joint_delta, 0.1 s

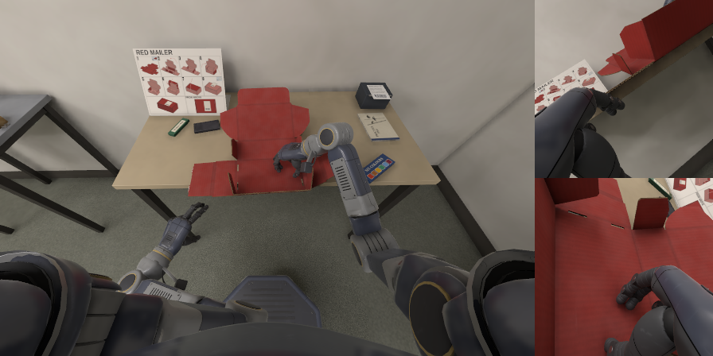R joints 17 34 -33 89 41 -88 -34, 509 -72 778, 0 -2 -100, 52 86 -2, 44, tips 15 17 124, 23 76 125, 6 77 125, -10 40 66, -21 39 60. L joints 87 -28 -13 101 73 -94 -104, 349 230 696, 63 -30 -72, -68 23 -69, 96, tips 15 12 123, 23 -106 124, 6 -107 126, -10 -40 66, -21 -39 59. Torso joints 468. Base. Head 0 55. Camera 102 1 1319, 57 0 -82, 0 -100 0

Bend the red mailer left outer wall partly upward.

R499498494488490496500499t500500500i500500501m500497500r500500500l501500500 L499500498502499502502500t500500500i500499500m500500500r500500500l500500500 B500500500
